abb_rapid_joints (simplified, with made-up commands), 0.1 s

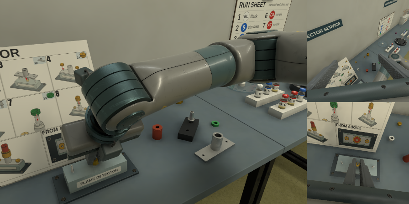R joints 77 14 -91 111 -138 96 98, 627 18 59, 57 -4 -82, -6 -100 0, 11. L joints 107 30 -45 112 -94 92 46, 555 40 590, 60 -58 -55, -67 -74 6, 128. Torso joints 705. Camera 238 143 402, 72 -52 -46, -57 -82 3
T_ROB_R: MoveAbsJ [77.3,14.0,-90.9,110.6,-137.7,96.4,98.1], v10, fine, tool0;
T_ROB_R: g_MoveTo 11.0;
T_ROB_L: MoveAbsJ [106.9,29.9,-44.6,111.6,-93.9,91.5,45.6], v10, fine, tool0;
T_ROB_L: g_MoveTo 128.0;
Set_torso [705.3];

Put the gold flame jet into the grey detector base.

T_ROB_R: MoveAbsJ [77.2,14.0,-91.1,110.6,-137.8,96.4,98.1], v20, fine, tool0;
T_ROB_R: g_MoveTo 23.0;
